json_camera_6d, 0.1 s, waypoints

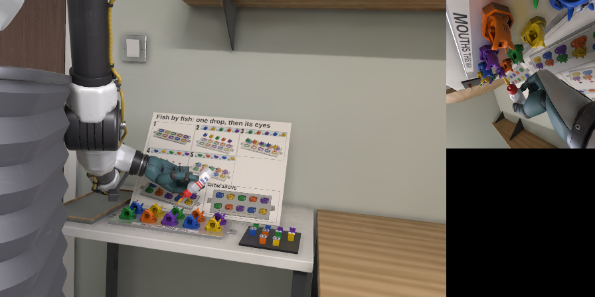R -67 87 1037, 94 0 -35, 29 53 79, 14, tips 14 26 125, 16 66 126, 6 45 62, -10 43 56, -22 42 51. Base. Camera 336, 6 -99 -13
{"arm": {"position": [-0.067, 0.087, 1.037], "rotation": [-0.184, 0.846, -0.501, 0.292, 0.533, 0.794], "gripper": 0.014, "thumb": [0.014, 0.026, 0.125], "index": [0.016, 0.066, 0.126], "middle": [0.006, 0.045, 0.062], "ring": [-0.010, 0.043, 0.056], "little": [-0.022, 0.042, 0.051]}, "base": [0.000, 0.000, 0.000]}

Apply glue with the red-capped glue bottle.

{"arm": {"position": [-0.073, 0.094, 1.031], "rotation": [-0.161, 0.835, -0.526, 0.320, 0.549, 0.772], "gripper": 0.000, "thumb": [0.016, 0.037, 0.122], "index": [0.016, 0.056, 0.123], "middle": [0.006, 0.045, 0.062], "ring": [-0.011, 0.042, 0.056], "little": [-0.021, 0.041, 0.051]}, "base": [0.000, 0.000, 0.000]}
